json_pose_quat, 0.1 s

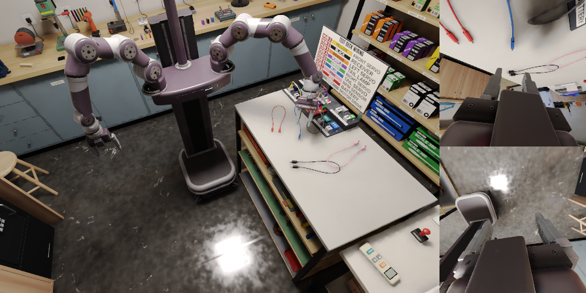R 238 -499 121, 0 0 -100, 0 -100 0, 94. L 474 446 111, 43 -33 -84, 74 66 11, 46. Base. Camera 1115 -183 978, -61 17 -78, 36 93 -8
{"right": {"position": [0.238, -0.499, 0.121], "rotation": [0.001, -1.000, 0.000, 0.001], "gripper": 0.094}, "left": {"position": [0.474, 0.446, 0.111], "rotation": [0.275, 0.407, 0.869, -0.064], "gripper": 0.046}, "base": [0.000, 0.000, 0.000]}

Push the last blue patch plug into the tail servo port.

{"left": {"position": [0.473, 0.447, 0.084], "rotation": [0.344, 0.285, 0.891, -0.087]}}
